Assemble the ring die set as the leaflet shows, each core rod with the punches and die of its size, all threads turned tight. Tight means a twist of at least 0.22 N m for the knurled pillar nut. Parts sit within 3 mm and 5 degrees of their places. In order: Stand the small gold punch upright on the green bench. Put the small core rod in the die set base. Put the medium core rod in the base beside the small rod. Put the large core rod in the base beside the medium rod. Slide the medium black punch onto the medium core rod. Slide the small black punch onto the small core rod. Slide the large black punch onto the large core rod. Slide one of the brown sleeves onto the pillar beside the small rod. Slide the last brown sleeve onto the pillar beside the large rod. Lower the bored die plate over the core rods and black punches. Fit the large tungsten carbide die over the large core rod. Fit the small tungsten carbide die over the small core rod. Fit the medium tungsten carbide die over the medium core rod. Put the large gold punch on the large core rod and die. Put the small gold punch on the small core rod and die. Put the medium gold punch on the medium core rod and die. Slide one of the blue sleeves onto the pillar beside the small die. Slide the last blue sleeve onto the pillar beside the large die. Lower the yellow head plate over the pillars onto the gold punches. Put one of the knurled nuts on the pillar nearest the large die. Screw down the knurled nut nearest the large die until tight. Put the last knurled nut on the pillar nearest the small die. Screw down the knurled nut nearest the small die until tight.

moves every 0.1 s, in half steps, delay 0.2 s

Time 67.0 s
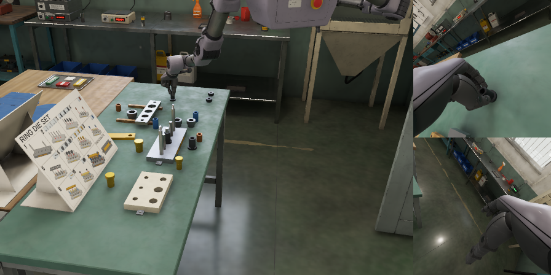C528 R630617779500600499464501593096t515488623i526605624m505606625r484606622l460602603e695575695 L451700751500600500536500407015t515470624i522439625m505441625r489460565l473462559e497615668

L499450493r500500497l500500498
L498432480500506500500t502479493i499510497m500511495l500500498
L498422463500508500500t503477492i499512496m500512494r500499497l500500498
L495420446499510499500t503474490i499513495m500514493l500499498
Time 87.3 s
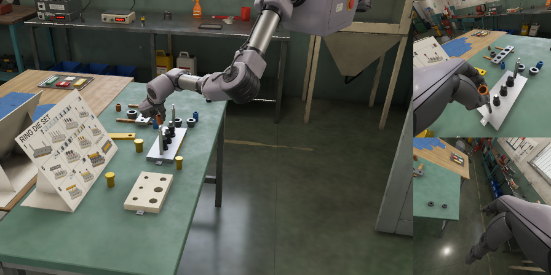C528 R572617773500600499422501562096t515488623i526605624m505606625r484606622l460602603e670575733 L452664602525591532578500438017t515470624i522438625m505437626r488458556l472460551e521598523

L503534500
L500528500
L499522501
L499520499
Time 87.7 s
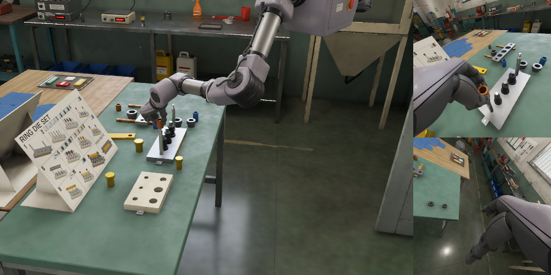C528 R572617773500600499422501562096t515488623i526605624m505606625r484606622l460602603e670575733 L453669602521593530578503438017t515470624i522438625m505437626r488458556l472460551e525603526

L500524500
L500536500
L499550501
L500564500
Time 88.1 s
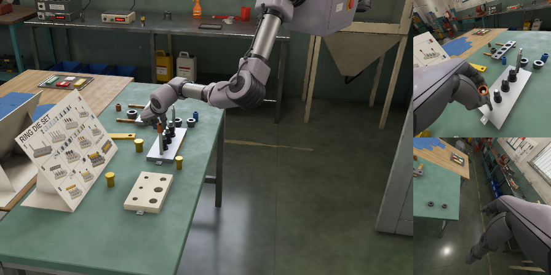C528 R572617773500600499422501562096t515488623i526605624m505606625r484606622l460602603e670575733 L453674602521593530578503438017t515470624i522438625m505437626r488458556l472460551e527606529

L500572500
L500574500
L500568500
L500556500m500517492r500499500
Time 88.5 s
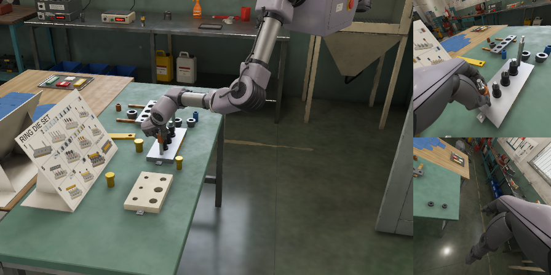C528 R572617773500600499422501562096t515488623i526605624m505606625r484606622l460602603e670575733 L453686602521593530578503438017t515470624i522438625m505437626r488458556l472460551e528613537

L500540500
L500522497
L500506500
L501502499
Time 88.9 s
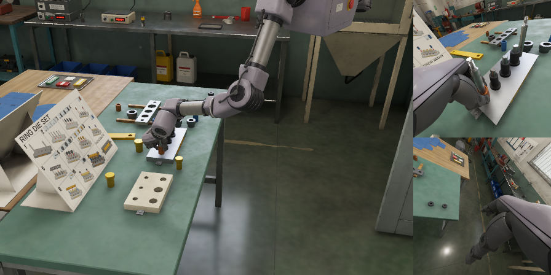C528 R572617773500600499422501562096t515488623i526605624m505606625r484606622l460602603e670575733 L453698602521593530578503438017t515470624i522438625m505437626r488457556l472460551e528617545

hold
Lt503477493i499510497m500513495
Lt501492498i500504499m500504498
L501498499t500501500i500499500m500499500
L501496499
L501488499i500499500
L500464500t500500499m500499500
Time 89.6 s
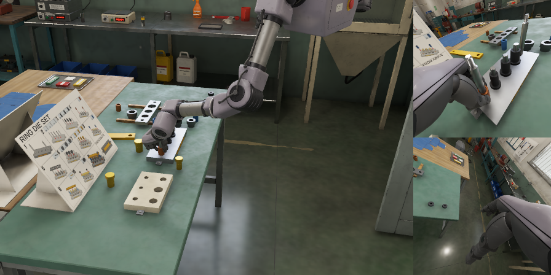C528 R572617773500600499422501562096t515488623i526605624m505606625r484606622l460602603e670575733 L452699602521593530578503438020t515471625i522437625m505436626r488457556l472460551e528617546

L500440500t500502500i500497500m500497500
L500416500t500506500i501493500m500493499r500501503l500501502
L500402500t500507500i501492500m500493499r500501505l500502505
L499396499t500505500i500495500r500501505l501502506
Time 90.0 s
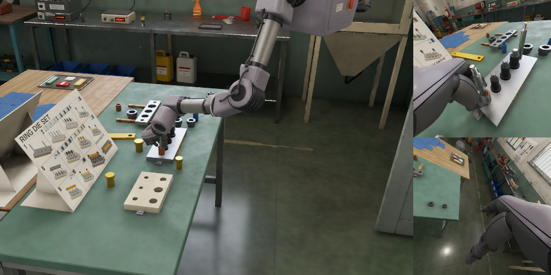C528 R572617773500600499422501562096t515488623i526605624m505606625r484606622l460602603e670575733 L453692602521593530578503438022t515472624i522435625m505434626r488457556l472460551e529615541

L499394499t500502500r500501505l500501505
L500408500r500501504l500500503
L500426503r500501504l500500502
L500458503
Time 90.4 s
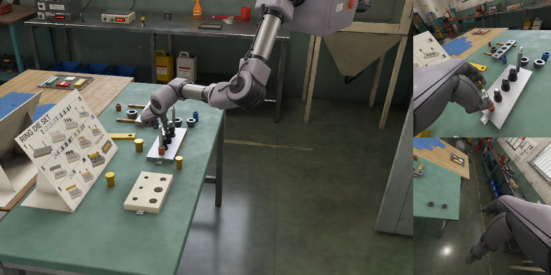C528 R572617773500600499422501562096t515488623i526605624m505606625r484606622l460602603e670575733 L452671602520593530578503438036t515479624i523428625m505428625r488458562l473462557e526604528

hold
hold
hold
B500501499
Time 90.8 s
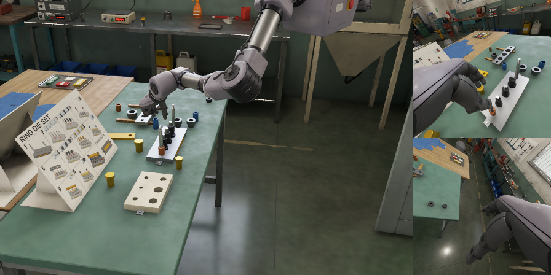C528 R572617773500600499422501562096t515488623i526605624m505606625r484606622l460602603e670575733 L452661602521593530578503438036t515479624i523428625m505427625r489459566l473462559e522596521

B502504494
B505512484
B510521472
B514531460
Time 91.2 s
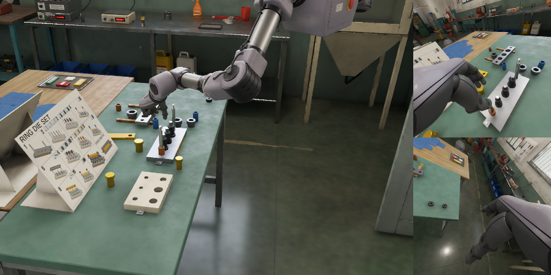C528 R573617773500600499422501563096t515488623i526605624m505606625r484606622l460602603e670575732 L452661603521593530578503437036t515479624i523428625m505427625r489459566l473462559e521596521

B518539449
B521545439
L499498499 B524551432
B526554427
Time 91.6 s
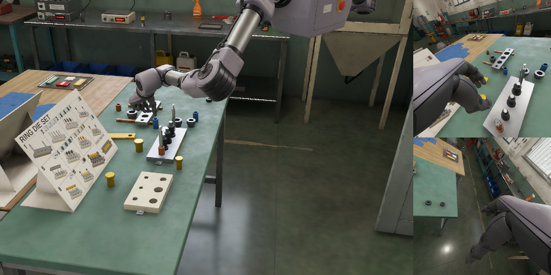C528 R577617769500600499429501570096t515488623i526605624m505606625r484606622l460602603e670575718 L440661612524593528571503430036t515479624i523428625m505427625r489459566l473462559e500596524

B528557423
B529559419
B530561417
B530561417
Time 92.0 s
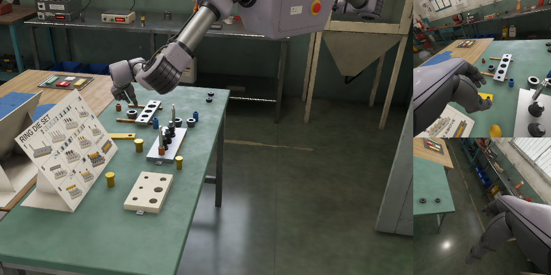C528 R586618759500600499445500584096t515488623i526605624m505606625r484606622l460602603e667575690 L419661634529593522555502416036t515479624i523428625m505427625r489459566l473462559e459596536

B529559421
B527554427
B524549433
B521543441
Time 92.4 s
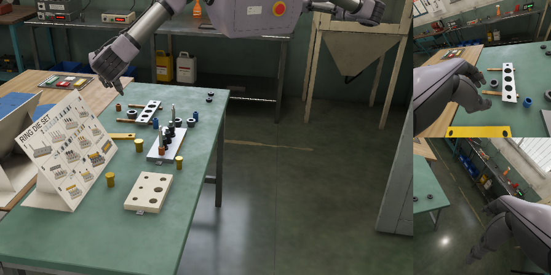C528 R592618747499600499464500593096t515488623i526605624m505606625r484606622l460602603e656575660 L403661660533593515536503407036t515479624i523428625m505427625r489459566l473462559e418596559

B517538450
B514531459
B509522471
B505513482
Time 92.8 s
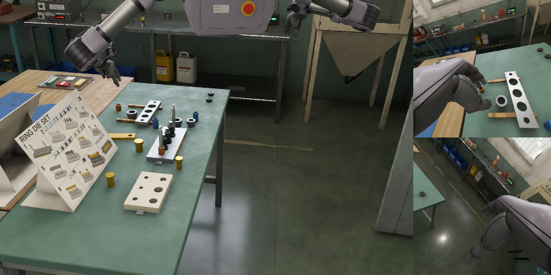C528 R596617736499600500483500599096t515488623i526605624m505606625r484606622l460602603e643575641 L393661689536593508516502401036t515479624i523428625m505427625r489459566l473462559e391596582

hold
hold
hold
hold
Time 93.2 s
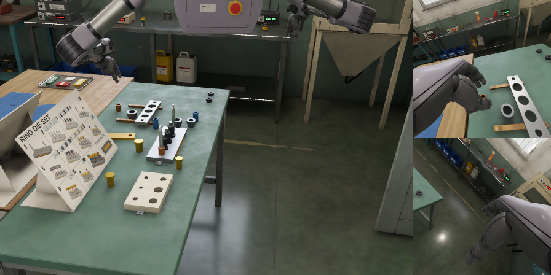C528 R597617732500600500489500599096t515488623i526605624m505606625r484606622l460602603e638575634 L392661697536593506510502401036t515479624i523428625m505427625r489459566l473462559e383596591

hold
L491516522500490497500t500503500i500497500m500497500
L481534543500478494500i500496500m500496500
L479554556500470492500t500503500
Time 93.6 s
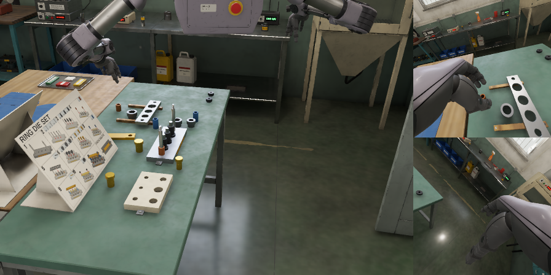C528 R597617732500600499489501599096t515488623i526605624m505606625r484606622l460602603e638575634 L392661697536593506511503401036t515479624i523428625m505427625r489459566l473462559e383596591

L478566552502466490500
L482578545502462490500
L485582539502462490500
L488582528503464492500
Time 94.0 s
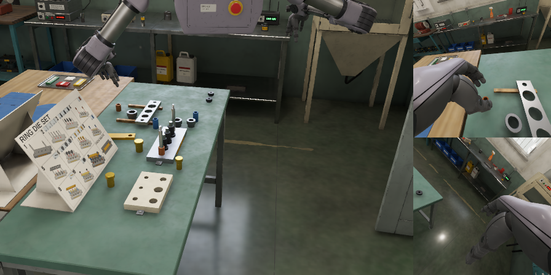C528 R597617732500600499489501599096t515488623i526605624m505606625r484606622l460602603e638575634 L388671707540591513529502404043t515482624i523424625m505424625r489459566l473462559e395610599

L490582521504466493500
L494572511503472494500
L498554507501482499500
L499530501500490500500
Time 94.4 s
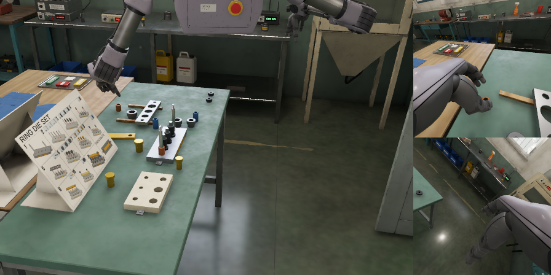C528 R597617732500600499489501599096t515488623i526605624m505606625r484606622l460602603e638575634 L385687714542587526552500415043t515482624i523424625m505423625r489459566l473462559e408619609

hold
hold
L499500501
hold
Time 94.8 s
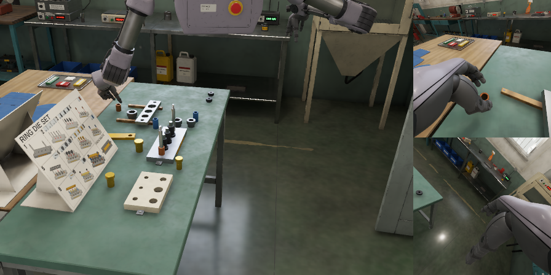C528 R597617732500600499489501599096t515488623i526605624m505606625r484606622l460602603e638575634 L385695715541587529559500420043t515482624i523424625m505423625r489459566l473462559e412622613

hold
hold
hold
L500526500t500497500i500501500m500501500
L500548500t500494500i500505500m500505500
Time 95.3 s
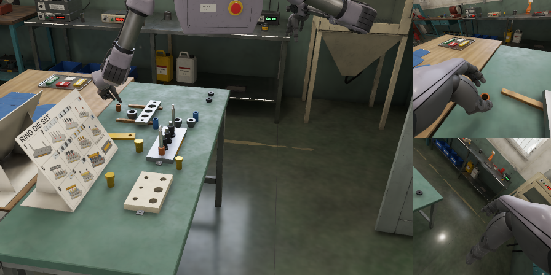C528 R597617732500600499489501599096t515488623i526605624m505606625r484606622l460602603e638575634 L385695715540587530559500420043t515482624i523424625m505423625r489459566l473462559e412622613

L503548500
L501532499t500495500i500504500m500505500
L499518499t500496500i500504500m500505500
Lt500496500i500504500m500505500
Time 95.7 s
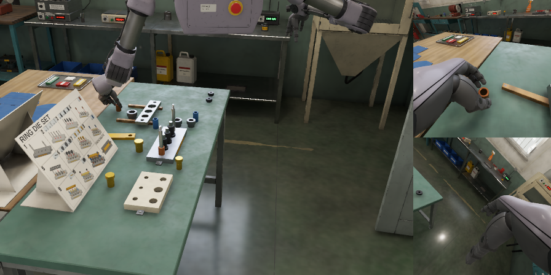C528 R597617732500600499489501599096t515488623i526605624m505606625r484606622l460602603e638575634 L385703715541587530559500420034t515477624i523428625m505428625r489459566l473462559e414622617

Lt500496500i500504500m500505500
Lt500496500i500504500m500505500
Lt500496500i500504500m500505500
Lt500501500i500504500m500505500
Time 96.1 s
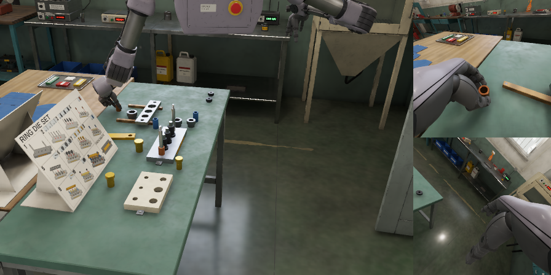C528 R597617732500600499489501599096t515488623i526605624m505606625r484606622l460602603e638575634 L385704715540587530559500420025t515473624i522432625m505433625r489459566l473462559e414622619

Lt500501500i500505500m500499500
Lt500492498i500502499m500503498
L501494499t502479494i500505498m500507497r500500498l500500498
L501486499t502476492i499507497m500510496r500500497
L503468497500502500500t502479493i499509497l500500497
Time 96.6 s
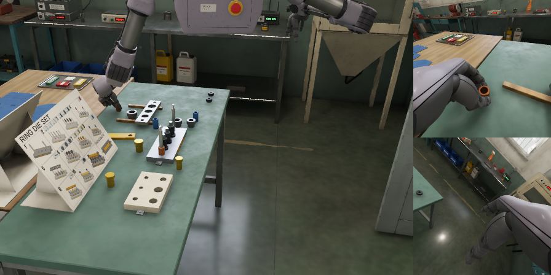C528 R597617732500600499489501599096t515488623i526605624m505606625r484606622l460602603e638575634 L385704715540587530559500420021t515473625i522437625m505436625r489459566l473462559e414622619

L507450493500508500500t502481494i499511497m500511496r500500497
L522440482500518500500t502480493m500512495r500500497l500500498
L536436471500528503500t502477491i499512496m500513494l500500498
L549442461500536503500t503474490i499514496m500514494r500500497l500500498
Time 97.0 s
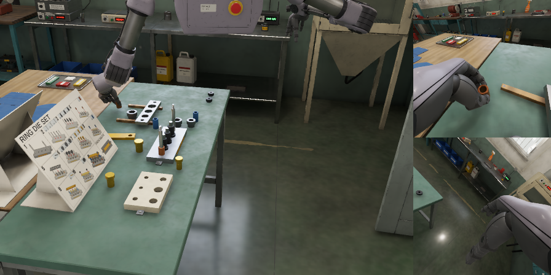C528 R597617732500600499489501599096t515488623i526605624m505606625r484606622l460602603e638575634 L386698714541587528558500418018t515469624i522436625m505436625r489459562l473462556e413622614

L555448459499540501500t503473489i499514495m500515493l500499498
L557454456500542500500r500499497l500499498
L560458456500542500500l500499498
L560464453499540501500
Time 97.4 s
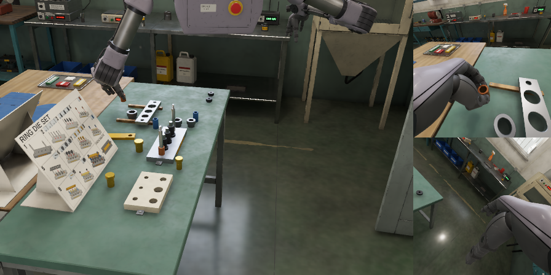C528 R597617732500600499489501599096t515488623i526605624m505606625r484606622l460602603e638575634 L395686706544588518538500407017t515469624i522436625m505437625r488459559l473462554e407618601

L562466455499540501500r500499499l500499499
L562466452500540500500
L563468453500540500500
L565470452500542500500
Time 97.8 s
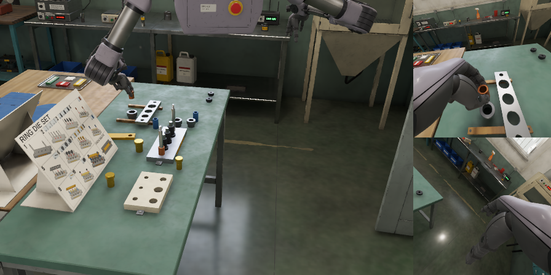C528 R597617732500600499489501599096t515488623i526605624m505606625r484606622l460602603e638575634 L408678696545589505510500401017t515469624i522436625m505437625r488458557l472461552e403614593

L565472452500542500500
L565474452500540500500
L565476452499540501500
L567478449500540500500
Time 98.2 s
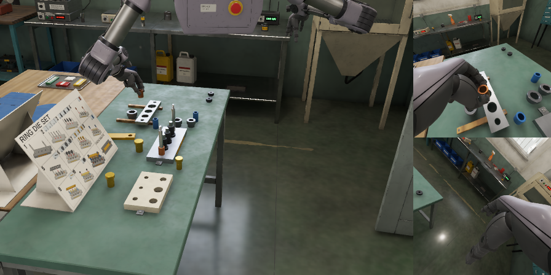C528 R597617732500600499489501599096t515488623i526605624m505606625r484606622l460602603e638575634 L421672686544589492482500402017t515469624i522436625m505437625r488458556l472460551e400611587

L567478449501540501500
L567478449501540501500
L569480450501542501500
L569482450500540500500
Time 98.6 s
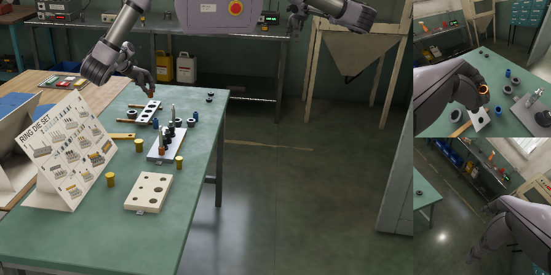C528 R597617732500600499489501599096t515488623i526605624m505606625r484606622l460602603e638575634 L434668675539590481456500410017t515469624i522436625m505437625r488458556l472460551e404611583

L567484449500540500500
L567488449500538500500
L566492450501536501500
L559498457500526500500
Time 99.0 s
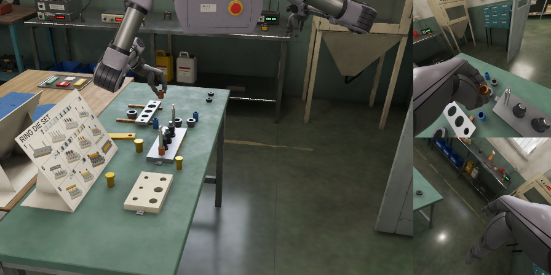C528 R597617732500600499489501599096t515488623i526605624m505606625r484606622l460602603e638575634 L447664664531591472433500426017t515469624i522436625m505437625r488458556l472460551e416616580

L543504467500514500500
L523506483
L510502493
L500500500499502499500
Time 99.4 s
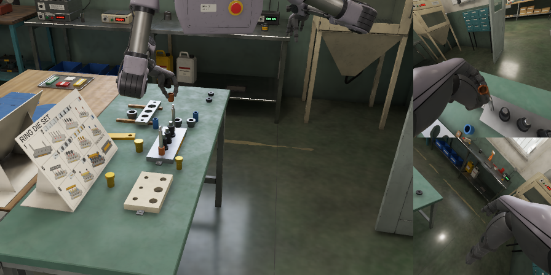C528 R597617732500600499489501599096t515488623i526605624m505606625r484606622l460602603e638575634 L459663655524592468420500440017t515469624i522436625m505437625r488458556l472460551e435621578

L500500500
hold
hold
hold
